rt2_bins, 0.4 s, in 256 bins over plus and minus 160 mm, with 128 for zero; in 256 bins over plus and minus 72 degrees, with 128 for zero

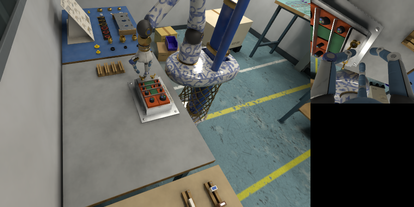R 419 120 92, 0 0 -100, 0 -100 0, 41, tips 0 -26 145, 26 15 146, -25 15 146. Base. Camera 645 828 705, -26 -59 -77, -94 34 7

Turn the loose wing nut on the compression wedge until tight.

0 152 137 128 128 128 128 177 128 126 129 128 128 128 128 128 128 128 128 128
